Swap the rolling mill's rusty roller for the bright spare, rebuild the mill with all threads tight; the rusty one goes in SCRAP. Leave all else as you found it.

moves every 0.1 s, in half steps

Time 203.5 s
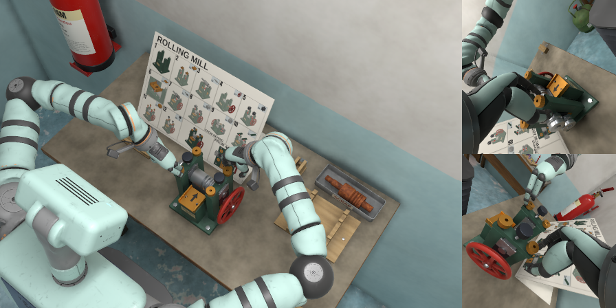C560 R503784406499600500419500559019t513519604i512564606m505536562e541749324 L460784405514597519419500558021t512481604i512433606m505463562e369748438

R448498540 L547498456i501510499
R451498508i500499500 L546498489i500502500
R475498469e509490481 L524496527i500499500
R472496461 L525494531
R468496469t507503500 L530496525t492497500
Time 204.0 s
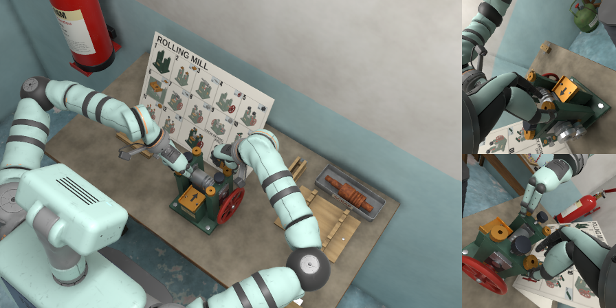C560 R494784406500600500419500559025t505510604i513560605m505536562e540747327 L469784404513598518419500558025t519490605i513441605m505463562e379748439

R500496466t509509500 L500496530t491490500
R537496463t506511499 L460496534t495489499e446496500
R536496489t502504500 L457498509t499496500e454494499
R523498518t499500500 L471500477t502500500
R532498526 L466500470
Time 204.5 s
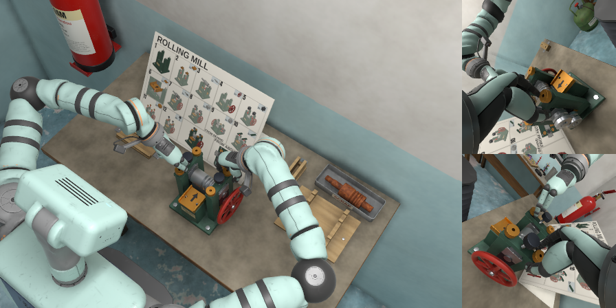C560 R499784403499600500419499559018t514520604i513564606m505536562e542747322 L464784408514597518419500558019t511480604i511435606m505463562e372748438

R542498527 L461500474
R499498536i500490499 L503500463i502510499
R451498541 L547498456i501510499
R453498510i500498500 L545496487i500503500
R473498470i500501500 L523496525i500499500
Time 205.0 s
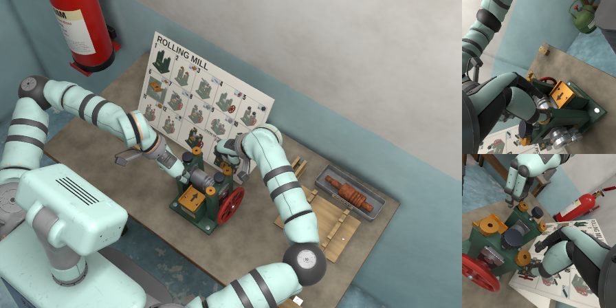C560 R496785410500600499419500559017t512518604i513559605m505536562e539748330 L467785401513598518419500559017t515482605i513442605m505463562e378747438

R472496461 L525496531
R468496469t507503500 L532496526t491498499
R498498467t509509500 L499496533t491491499
R537498463t506511499 L461496535t494488498
R538496487t501504500 L459498508t499496499
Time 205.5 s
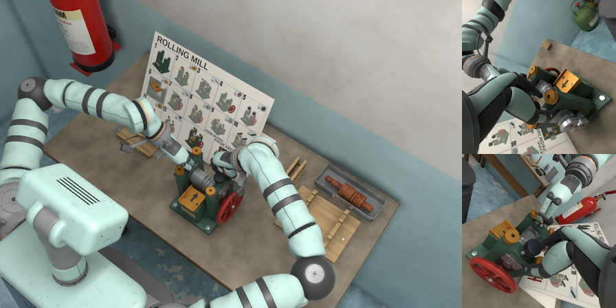C560 R496785401500600500419500559017t514518604i513560605m505536562e542748321 L467784410513597518419500559018t511482604i513440605m505463562e374748439

R523496518t499500500 L471500477t501500500
R532498526 L466500470
R542498527i499495499 L460500472t502501501i502506500
R500500534i499491499e485498533 L502498462i502511500
R449498539i500493499 L549498455i501510499
